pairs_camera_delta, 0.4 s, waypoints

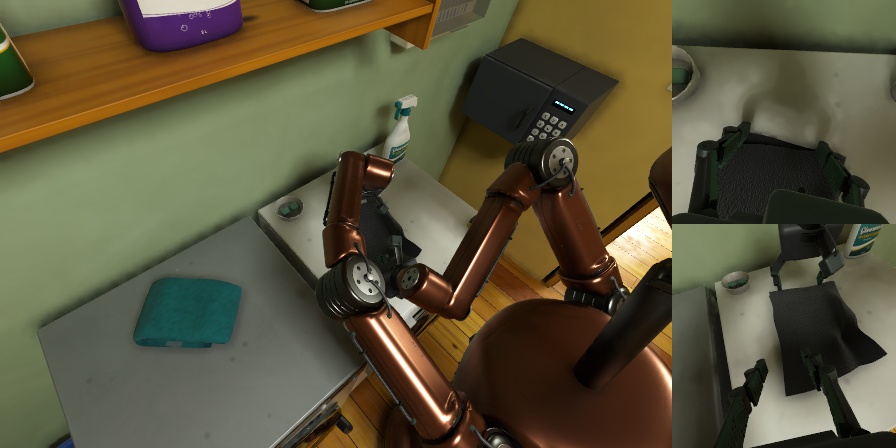R 94 113 885, -29 -4 96, 88 -41 25, 59. L 54 -71 1083, -19 23 95, 92 -29 26, 110. Camera 842, 7 -60 -80

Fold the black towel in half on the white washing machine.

R: position x=+0 y=+0 z=+0 rotation rx=-0.1 ry=+0.0 rz=+0.0 | L: position x=-2 y=+4 z=+8 rotation rx=+0.1 ry=-0.1 rz=-0.4
